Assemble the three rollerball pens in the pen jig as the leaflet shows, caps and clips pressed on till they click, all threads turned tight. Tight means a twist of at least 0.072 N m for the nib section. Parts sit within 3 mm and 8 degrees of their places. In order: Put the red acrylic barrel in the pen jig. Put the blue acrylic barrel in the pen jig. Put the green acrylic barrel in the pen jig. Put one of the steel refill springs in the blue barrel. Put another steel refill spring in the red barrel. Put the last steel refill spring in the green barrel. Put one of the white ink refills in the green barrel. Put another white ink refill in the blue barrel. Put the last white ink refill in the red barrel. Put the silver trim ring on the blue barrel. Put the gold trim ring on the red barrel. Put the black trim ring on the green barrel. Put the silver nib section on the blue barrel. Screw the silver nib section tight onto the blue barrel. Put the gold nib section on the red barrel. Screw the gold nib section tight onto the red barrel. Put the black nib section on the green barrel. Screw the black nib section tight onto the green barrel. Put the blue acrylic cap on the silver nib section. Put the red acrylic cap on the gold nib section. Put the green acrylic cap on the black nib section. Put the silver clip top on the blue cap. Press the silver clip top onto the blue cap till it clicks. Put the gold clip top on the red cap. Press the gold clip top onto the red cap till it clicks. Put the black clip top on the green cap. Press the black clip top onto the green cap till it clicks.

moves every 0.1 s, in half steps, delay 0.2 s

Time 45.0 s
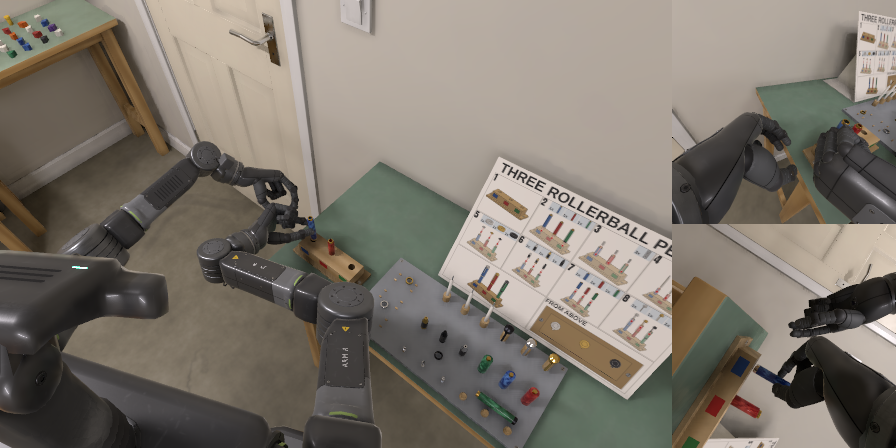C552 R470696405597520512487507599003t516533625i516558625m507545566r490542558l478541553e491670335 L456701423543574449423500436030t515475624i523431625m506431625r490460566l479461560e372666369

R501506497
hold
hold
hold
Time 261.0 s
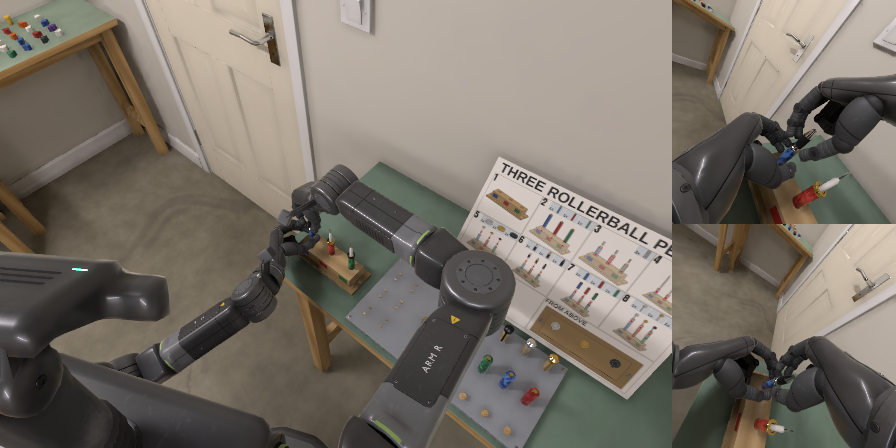C552 R472692405500600500444500583021t515528625i524565625m506565625r490540566l478539559e537636327 L471701405580530552555500416022t515471624i524434625m506434626r490460566l478461560e381710322

hold
Li500501500m500503499
Lt500497500i500504500m500506499
Li500504500
Lt500497500i500505500m500505500
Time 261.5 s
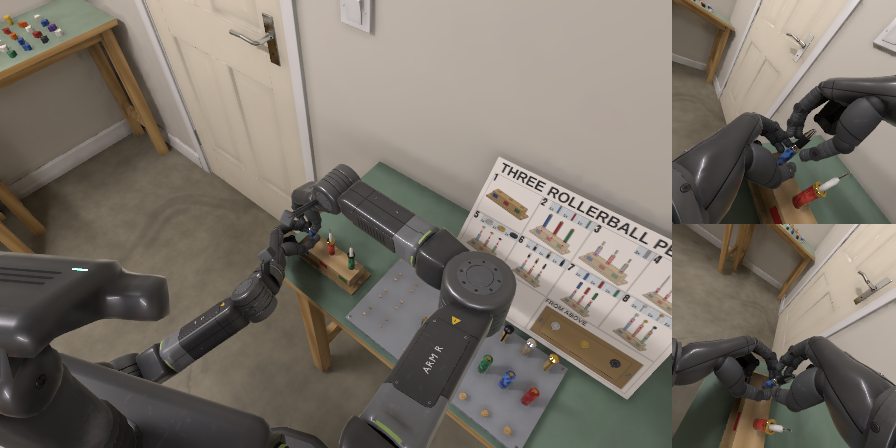C552 R472692405500600500443500582021t515528625i524565625m506565625r490540566l479539559e537636327 L471701405580530552555500416021t515471624i524435625m506436625r490460566l478461560e381710322

Lt500497500i500505500m500499500
Lt500497500i500505500
Lt500497500i500505500
Li500502499m500502499
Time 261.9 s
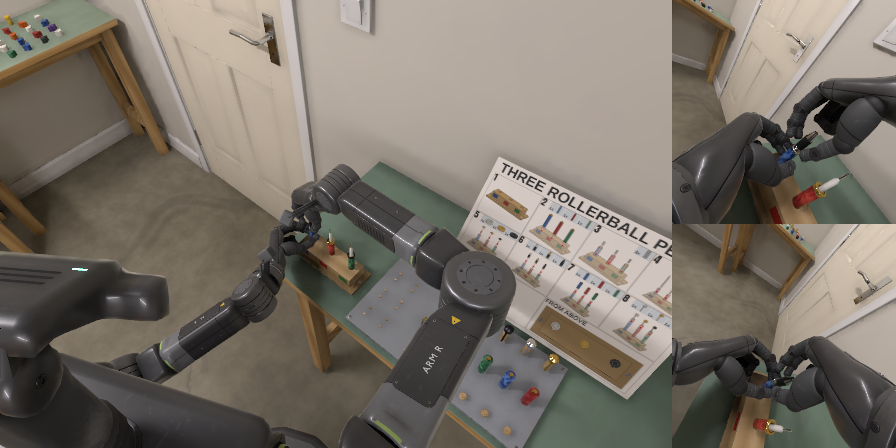C552 R472692405500600500443500582021t515528625i524565625m506565625r490540566l479539559e537636327 L471701405580530552555500416013t515468624i524441625m506439625r490460566l478461560e381710322

Lt501487496i498507497m500508498r500500498l501500498
Lt502476491i497512495m499512495r500500497
Lt503472488i497514494m499513494l501500497
Li498515494m499513494r500500497
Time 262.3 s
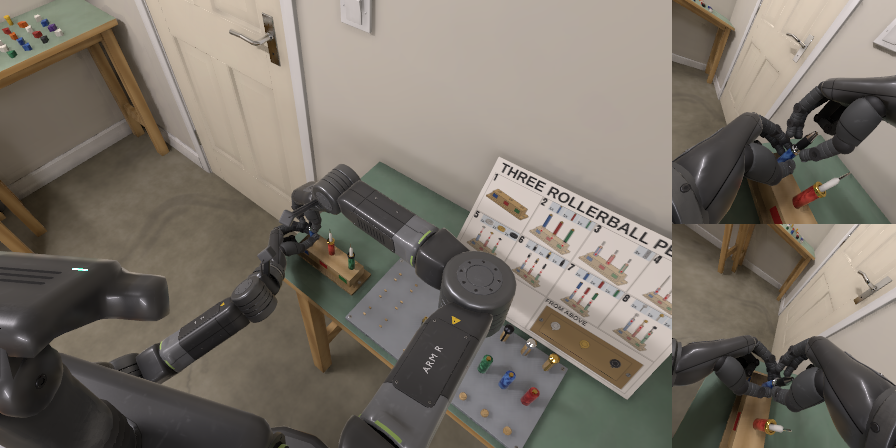C552 R472692405500600500443500582021t515528625i524565625m506565625r490540566l479539559e537636327 L471701405580530552555500416010t515467624i524442625m507441625r490460565l479461559e381710322

Lr500500497l501500497
hold
Lr500500497l500500498
Ll500500498
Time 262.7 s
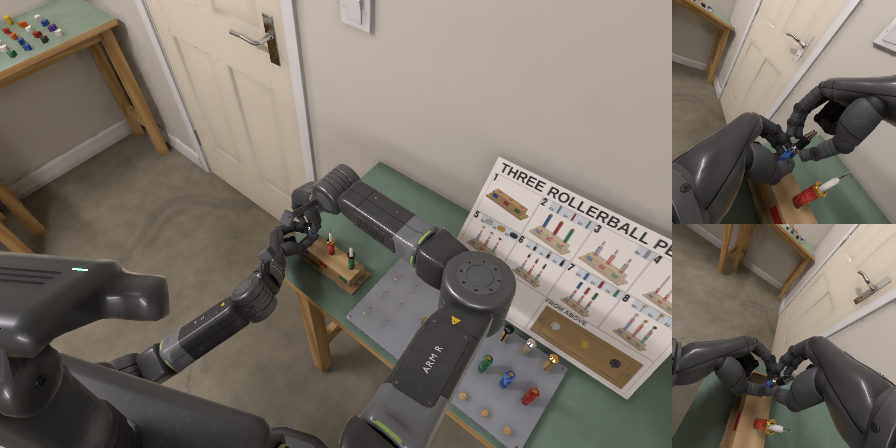C552 R472692405500600500443500582021t515528625i524565625m506565625r490540566l479539559e537636327 L471701404580530552555500416009t515465624i525442625m506441624r490460561l479461555e381710322

hold
Lr500499498l500499498
Rt500505500i500496501m500497501
R502498499t500506500m500496501
R504498499500498500500i500495500m500496500 Lt504473488r500499499l500499499
Rt500501500i500493500m500494500
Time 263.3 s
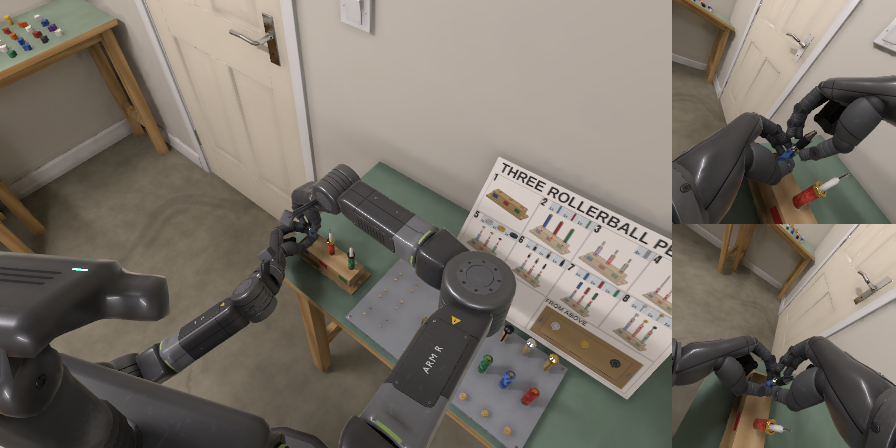C552 R472692405500600500443500582018t515530625i524564626m506564625r490540566l479539559e537636327 L471701404580530552555500416009t515465624i525442625m506441624r490460558l479460552e381710322

Ri500493500m500494500
Ri500493500 Li496515494r500499499l500499499
Ri500493499m500494500
Ri499497499m500494500
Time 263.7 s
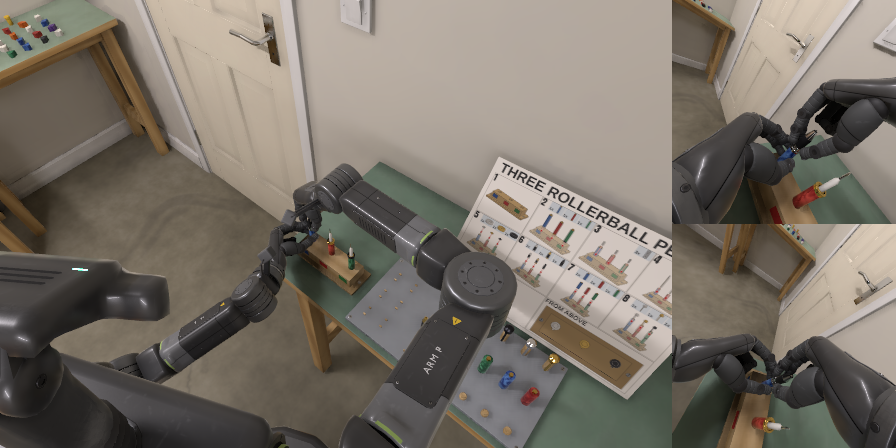C552 R473692405500600500442500582009t515532625i524556626m506557626r490540566l479539559e538636327 L471701405580530552555500416009t515465624i525442625m506441624r490459557l478459551e381710322

R501498497500512500500t500507498i499496498m500498498 Lr499499499
R501500497500542500500t501513496i498495498m500498497r500500497l500500498
R501498497499570498500t502517494i498492497m500497496
R498498497500590500500t502515495m500495497r500500497l501500497
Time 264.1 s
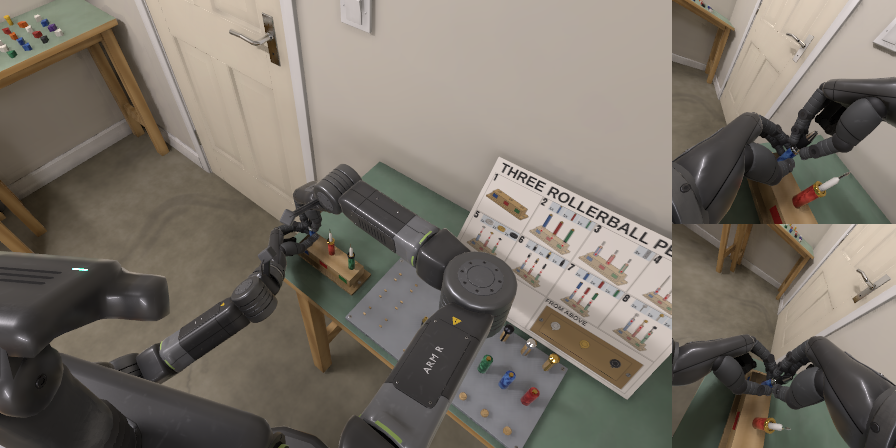C552 R473692405500600500447500585005t515533625i524554626m506553625r490540566l479539559e538636327 L471701404580530552555500416009t515465624i525442625m506441624r490458556l478458551e381710322

R497498499500602500500t503515495i497490496m500493497r500500497
R497498499502612499500t504513496l501501498
R497496499501616497500t506515495m499491495r500500497l500500498
R499498498499618498500t508517495m499489495r500500497l500500498e409504548
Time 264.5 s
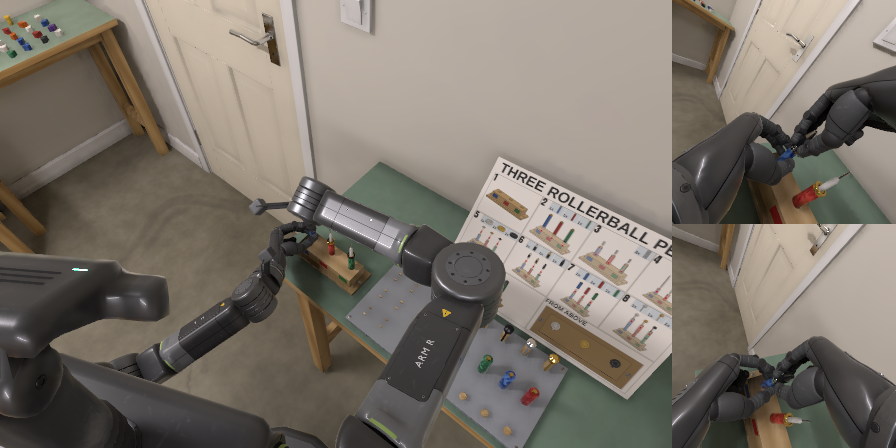C552 R473692405500600499504501600003t512535623i524553625m507555625r490540562l479539556e534634329 L471701404580530552555500416009t515465624i525442625m506441625r490457556l478458551e381710322

R499498498500620500500t509518494i498492497l500500498
R501498497500596500500t510519494m499489495r500501497l500501498
R499498496499554498500t512518494m498488494l500501498 Lt505475489i496516493m499515493
hold
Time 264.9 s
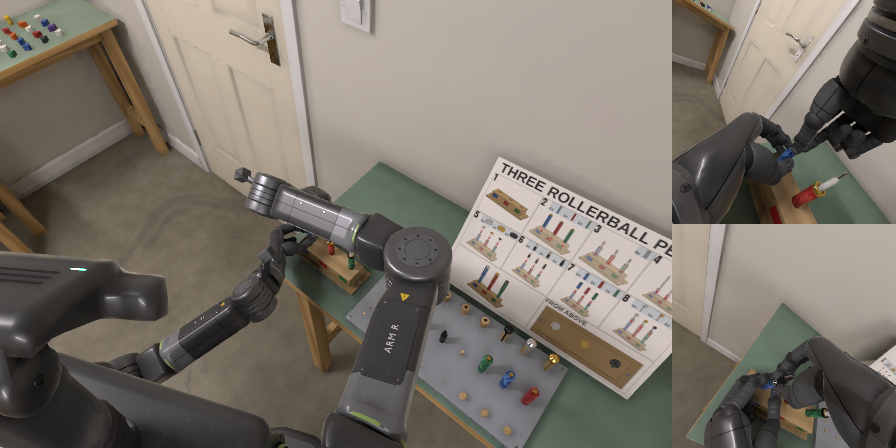C552 R473692405499600500573500569002t509536623i524551625m507556626r490540559l479540554e519635337 L472701404580530552554500416008t514464623i525442626m506440625r490457556l478458551e381710322

Rt513518494m498486493r499501499l500501499
hold
Rt510513496i498495498m500491495 Lt504481493i497513495m499512494
R502496499500502500500t503504499i499498499m501498499r501500500 Lt501493498i499504498m500504498
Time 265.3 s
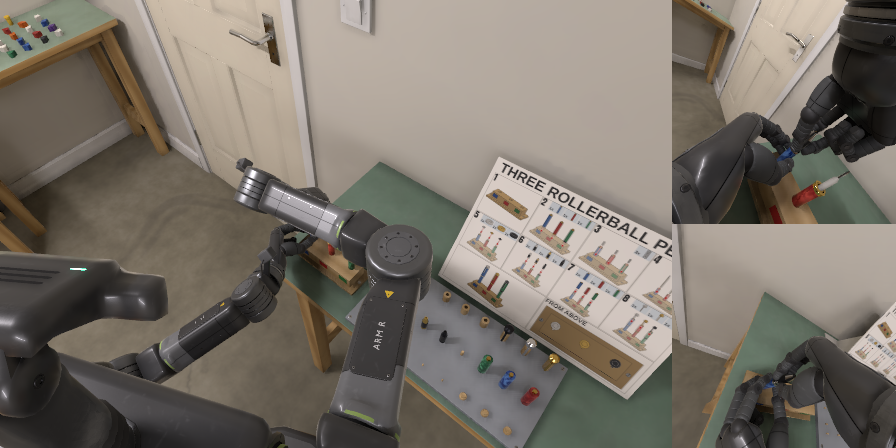C552 R473692405500600500582500557000t510537623i524550625m504555625r490541557l478541552e512636340 L472701404580530552554500416009t514464623i524442626m507440626r490457556l478458551e381710322

R502498499500506500500t499499500i499500500m501503501l500499500 Lt500501500i500499500m500499500
R500498500500508500500t500498500i500501500m501503501 Lt500501500i500499500
R499496498500508500500t500497500i500501500m501503500 Lt500501500i500498500m500498500
R501482497t501497500i500502500m501502500 Lt500501500i500498500m500497500
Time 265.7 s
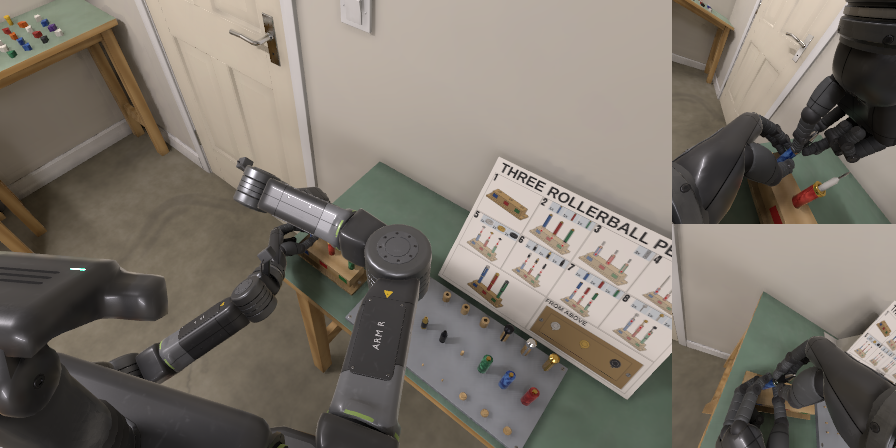C552 R473692405500600500583500555003t509536623i524552625m505557626r491541557l478541552e512636340 L471701405580530552554500416012t514467624i524440626m507439626r490457556l478458551e381710322

R501464497t501494500i501508499m500505499r500499502l501500502e501476502 Lt500505500i500493500m500494500r500501501l500501501
R501444497t503492501i500512499m500509499r499499502 Lt500509500i500491500m499493500r501503503
R502434496500498500500t504494501i499514500m500507500r499499506l501499505 L499496496t501508500i500493500r500502506l501502505
R507428493500488500500i499509501m501504500r499500504l500499503 L492496491t501504501r500501504l501501504
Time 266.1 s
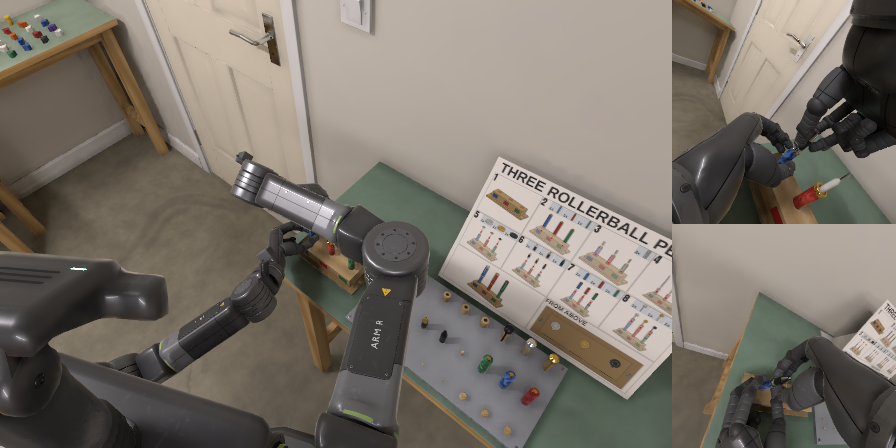C552 R473688405500600500585500553012t510532623i525556625m505561626r491540558l478540553e511635340 L471701405580530552555500416020t514470624i524436626m507435626r490458556l478458551e381710322

R514436485500478500500t502499500i499503501r500500503 L481498484r500500503l501501506
R530458470500466500500t501500500r500500502l500500502 L473498475r500499504
R543484456500462500500t501500500r500500502e587486460 L475496466l500501504
R556504447500458500500r500500502e600496448 L502496453r500499503l500500502
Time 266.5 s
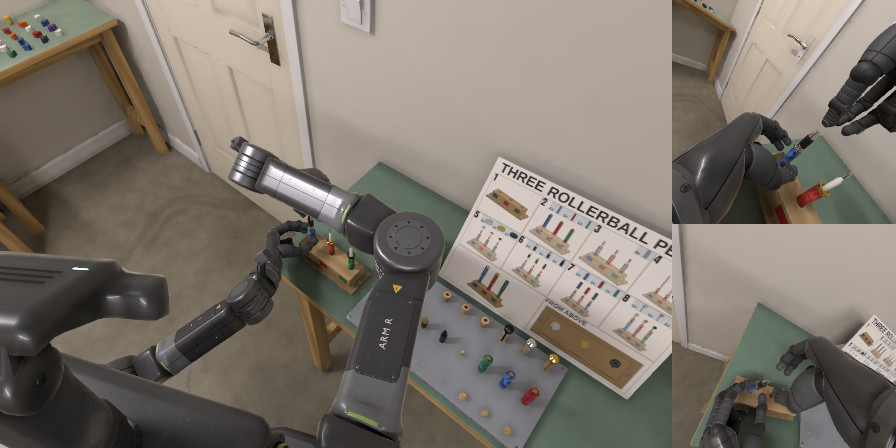C552 R474676404500600500579500561025t514527624i524567625m506567625r490540562l478539556e515628339 L469701403580530552555500416031t515476625i524431626m506431626r490460561l479460557e380711321

R559514445500458500500r500500502l500500502e600504441 L533496446r500500502l500500501
R562520443500458500500r500500502e599510432 L558494450e548506482
R561520441500460500500 L564494466r500501501e555500492
R560516442500460500500 L555494489
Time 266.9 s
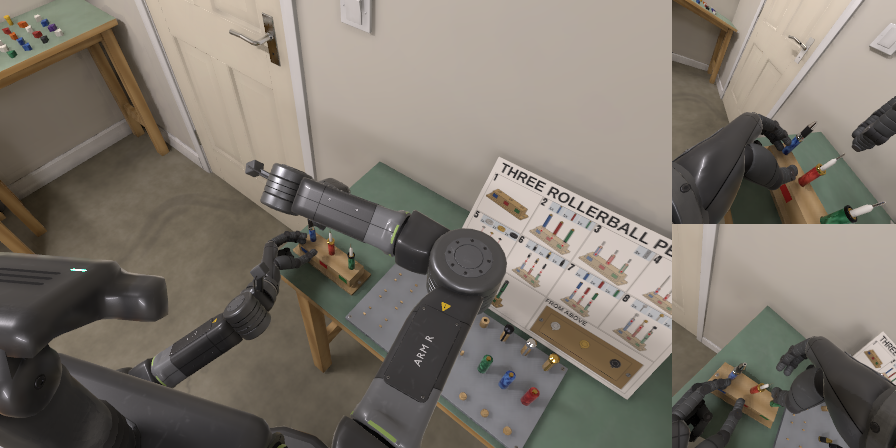C552 R485677394501600500560500580025t515527624i523567625m506567625r490540565l478539559e533627330 L471701394580530552555500416030t515476625i524431626m506431626r490459565l478461559e378712316

R559520440498458501500l501500500 L541500506
R558520443498458501500 L527498515
R558518443500458500500 L519496514
R558516443500460500500 L509496506
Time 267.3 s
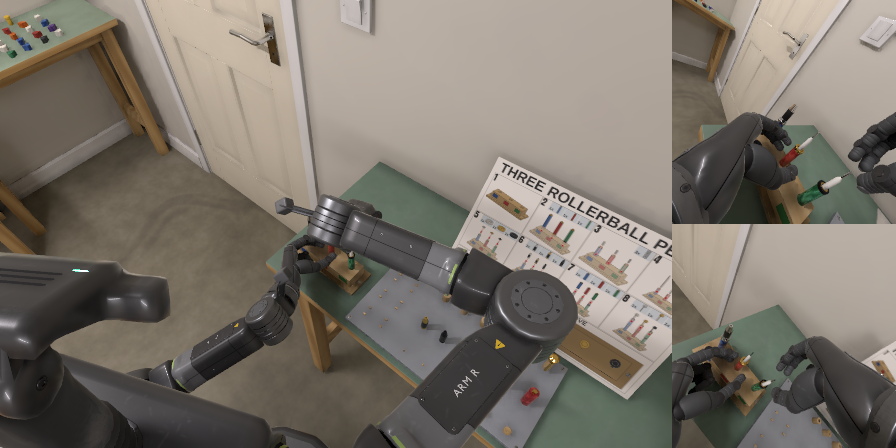C552 R497681383500600500535500594025t515527624i523567625m506567625r490540566l479539559e550629315 L481700393580530552555500416030t515476625i524431626m506431626r490460566l478461559e388712316

R560518442500458500500
R558518443500460500500e544504395
R557518442500458500500 L497498499
R558518443500458500500
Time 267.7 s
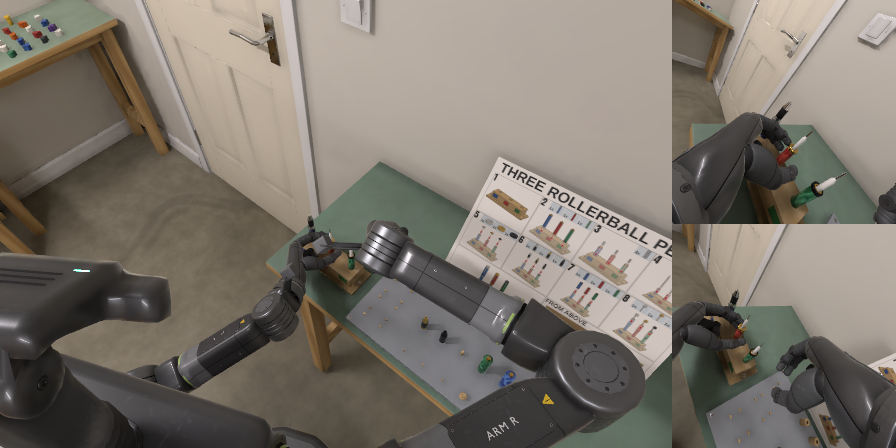C552 R509685372500600500509500600025t515527624i523567625m506567625r490540566l479539559e562632295 L483700394580530552555500416030t515476625i524431626m506431626r490460566l478461559e391711317

R558518443500458500500
R558520443500458500500
R558520446500460500500
R555528450500458500500
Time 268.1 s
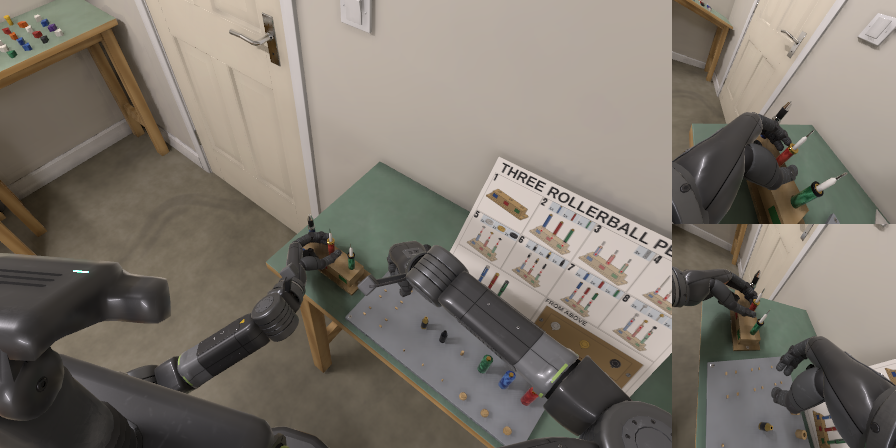C552 R520689361500600500481500598025t515527624i523567625m506567625r490540566l479539559e569633275 L483700394580530552555500416030t515476625i524431626m506431626r490460566l478461559e391711317

R545538457500460500500
R530554470500466500500
R516562484499476498500
R504560495
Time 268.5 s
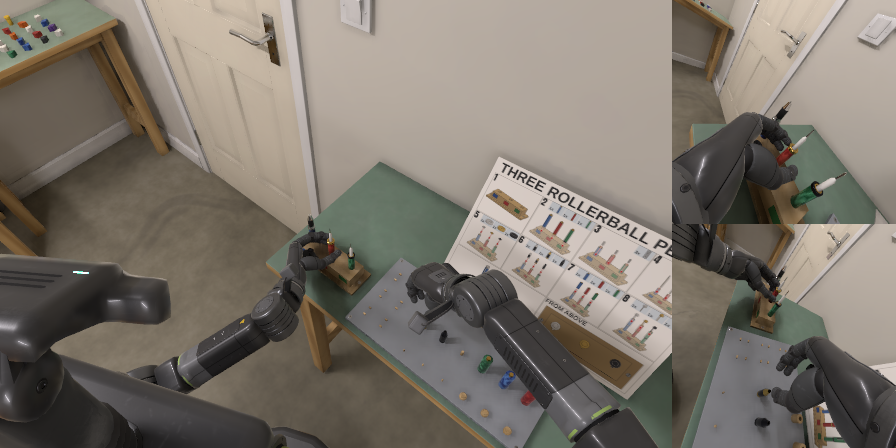C552 R530695352500600501456499590025t515527624i523567625m506567625r490540566l479539559e570635261 L483700394580530552555500416030t515476625i524431626m506431626r490460566l478461559e391711317

R499550498
R497538499500498500500
R497528499
R497516499
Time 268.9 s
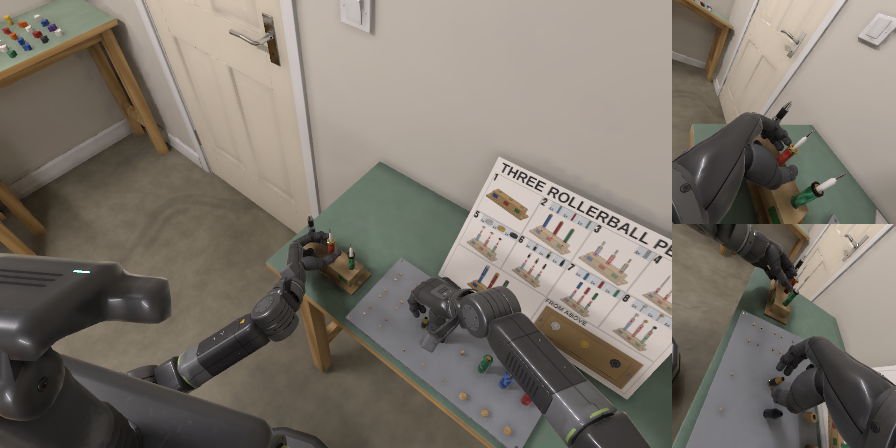C552 R532707351500600500449500586025t515527624i523567625m506567625r490540566l479539559e570637261 L483700394580530552555500416030t515476625i524431626m506431626r490460566l478461559e390711317

hold
hold
hold
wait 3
R497498502
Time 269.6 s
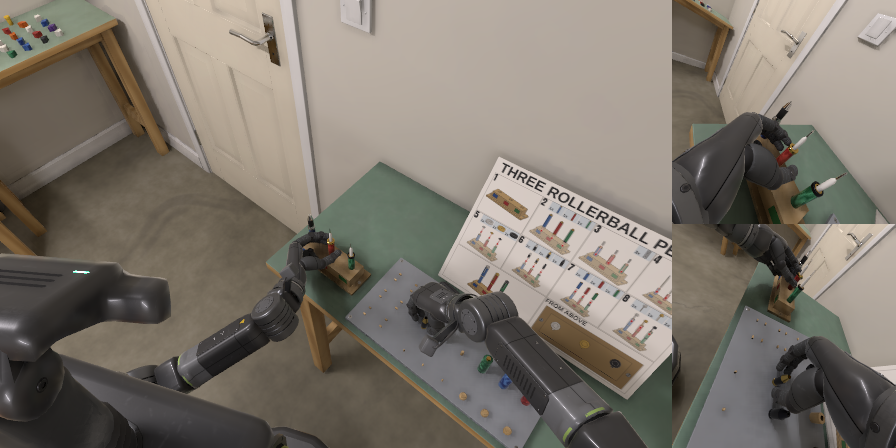C552 R531710351500600500448500586025t515527624i523567625m506567625r490540566l479539559e570638262 L483700394580530552555500416030t515476625i524431626m506431626r490460566l478461559e391711317

L496498501
hold
hold
hold
Rt500503500i500497500m500497500 Lt500495500i500504500m500504500
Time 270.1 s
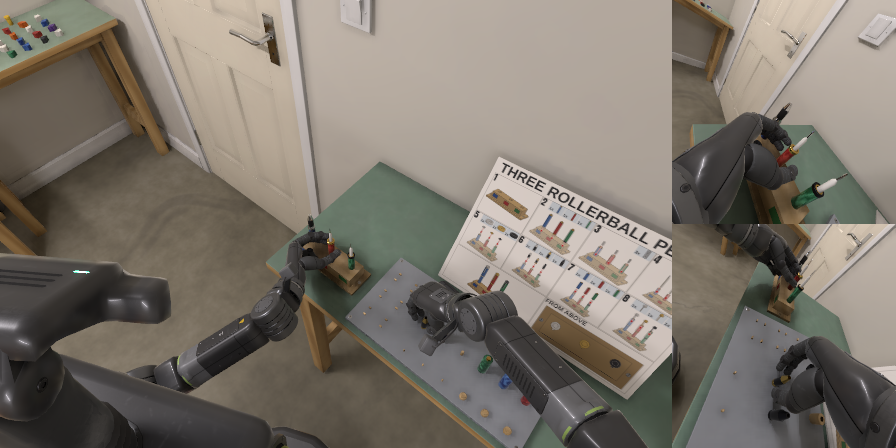C552 R531710351500600500448500586025t515527624i523567625m506567625r490540566l479539559e570638262 L482700394580530552555500416030t515476625i524431626m506431626r490460566l478461559e390711317

Rt500505500i500495500m500495500 L498500501499500503500t500493500i500506500m500506500
Ri500495500m500495500 Li500506500
Rt500504500i500495500m500495500 Lt500494500i500506500m500506500
Rt500504500i500495500m500495500 Lt500494500i500506500m500506500
Rt500504500i500495500m500495500 Lt500494500i500506500m500506500
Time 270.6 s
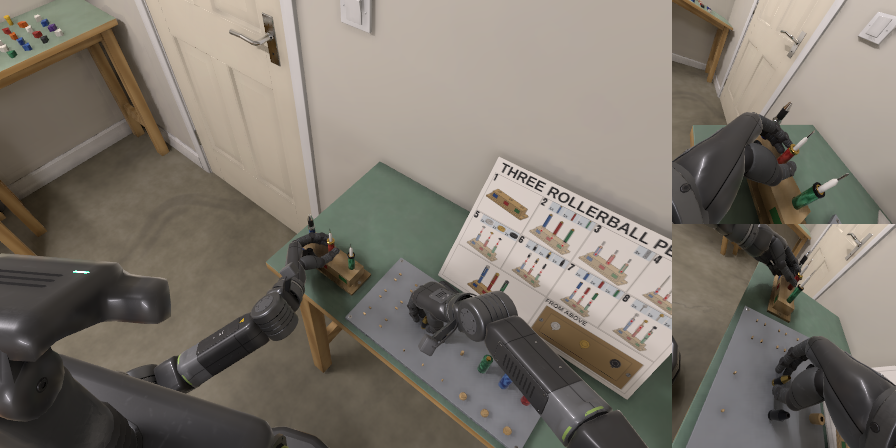C552 R531710351500600500448500586015t515531624i523562626m506562625r490540566l479539559e570638262 L482700394580531552555500416018t515470625i524436626m506436626r490460566l478461559e390711317

Rt500504500i500494500m500495500 Lt500498499i500507499m500501499
R498496501t500499500i500494500m500495500 Lt500495498i499503499m500503498
R498484501i500494500m500499500 L497498499t501490497i499503499m500504498r500500498l501500499
R498472501t501505499i500498499m500498499 Lt501485496i498504498m500506498r500500497l501500497
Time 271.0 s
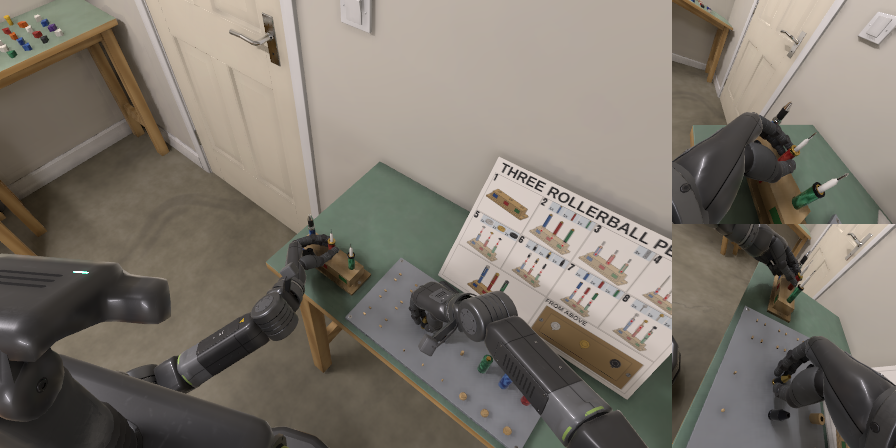C552 R531710351500600500448500586007t515534625i524556626m506557626r490540566l479539559e570638262 L482700394580531552555500416012t515468625i525442626m506440626r490460566l478461559e390711317

R499460498t501512497i499498498m500497498r500501498l500500498 Li499505498
R497454499t501513497i499499498r500500497 Lt501487496i499506498r500500497
R496450501500492500500t501510497l501500497 Lm499507497r500500497l501500498
R493450505500484500500i499496499m499496498r500500497e500486507 Ll501500498
